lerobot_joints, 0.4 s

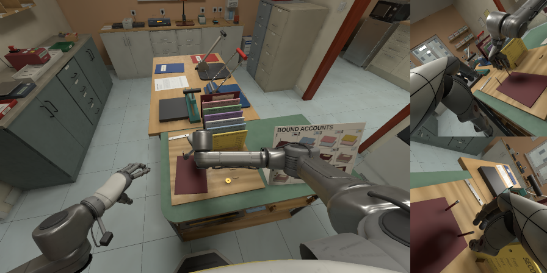R joints 44 31 -72 102 12 -76 58, 623 -62 954, 9 -22 -97, 93 36 0, 30, tips 15 27 134, 26 74 135, 7 74 135, -11 43 71. L joints -1 65 -52 142 -25 -39 68, 415 182 1063, 39 -23 -89, -76 46 -45, 104, tips 9 10 133, 25 -112 135, 6 -113 135, -11 -113 131. Torso joints 906. Base. Head -10 48. Camera 132 -12 1603, 66 -12 -74, -17 -98 0
{"right_j1.pos": 44.2, "right_j2.pos": 30.9, "right_j3.pos": -71.7, "right_j4.pos": 102.2, "right_j5.pos": 12.1, "right_j6.pos": -75.7, "right_j7.pos": 57.9, "right_grip.pos": 29, "right_thumb_x.pos": 14.7, "right_thumb_y.pos": 27.2, "right_thumb_z.pos": 134.5, "right_index_x.pos": 25.7, "right_index_y.pos": 74.0, "right_index_z.pos": 135.3, "right_middle_x.pos": 7.1, "right_middle_y.pos": 73.7, "right_middle_z.pos": 135.0, "right_ring_x.pos": -10.8, "right_ring_y.pos": 43.0, "right_ring_z.pos": 71.4, "left_j1.pos": -1.4, "left_j2.pos": 65.4, "left_j3.pos": -52.3, "left_j4.pos": 141.6, "left_j5.pos": -24.6, "left_j6.pos": -39.1, "left_j7.pos": 68.1, "left_grip.pos": 100, "left_thumb_x.pos": 8.8, "left_thumb_y.pos": 9.9, "left_thumb_z.pos": 133.1, "left_index_x.pos": 24.9, "left_index_y.pos": -112.4, "left_index_z.pos": 134.9, "left_middle_x.pos": 6.5, "left_middle_y.pos": -112.6, "left_middle_z.pos": 135.3, "left_ring_x.pos": -11.3, "left_ring_y.pos": -113.2, "left_ring_z.pos": 131.3, "t1.pos": 906.0, "forward.pos": 0.0, "left.pos": 0.0, "turn_left.pos": 0.0, "pan.pos": -10.0, "tilt.pos": 48.0}

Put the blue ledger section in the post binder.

{"right_j1.pos": 46.0, "right_j2.pos": 36.6, "right_j3.pos": -66.0, "right_j4.pos": 114.6, "right_j5.pos": 13.6, "right_j6.pos": -83.3, "right_j7.pos": 61.7, "right_grip.pos": 30, "right_thumb_x.pos": 14.6, "right_thumb_y.pos": 27.2, "right_thumb_z.pos": 134.5, "right_index_x.pos": 25.6, "right_index_y.pos": 74.3, "right_index_z.pos": 135.2, "right_middle_x.pos": 7.0, "right_middle_y.pos": 74.6, "right_middle_z.pos": 135.6, "right_ring_x.pos": -10.8, "right_ring_y.pos": 42.8, "right_ring_z.pos": 70.9, "left_j1.pos": -1.3, "left_j2.pos": 65.5, "left_j3.pos": -52.4, "left_j4.pos": 141.8, "left_j5.pos": -24.5, "left_j6.pos": -39.4, "left_j7.pos": 68.0, "left_grip.pos": 100, "left_thumb_x.pos": 8.8, "left_thumb_y.pos": 9.9, "left_thumb_z.pos": 133.1, "left_index_x.pos": 24.9, "left_index_y.pos": -112.4, "left_index_z.pos": 134.9, "left_middle_x.pos": 6.5, "left_middle_y.pos": -112.6, "left_middle_z.pos": 135.3, "left_ring_x.pos": -11.3, "left_ring_y.pos": -113.2, "left_ring_z.pos": 131.3, "t1.pos": 905.0, "forward.pos": 0.0, "left.pos": -0.1, "turn_left.pos": 0.0, "pan.pos": -10.1, "tilt.pos": 47.9}
